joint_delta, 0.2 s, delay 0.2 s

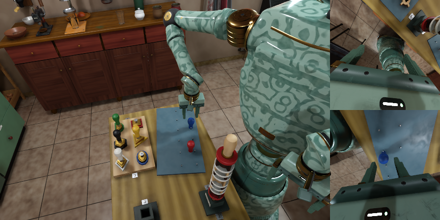R joints 77 83 -125 141 63 -72 35, 202 -327 102, 0 -1 -100, 83 -56 0, 50. L joints 90 45 -104 142 102 -99 130, 281 157 220, 4 0 -100, 0 -100 0, 110. Torso joints 383. Base. Camera 687 140 810, -42 -58 -70, -78 63 -6

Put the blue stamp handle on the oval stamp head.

R483486493493471511517500 B500500500
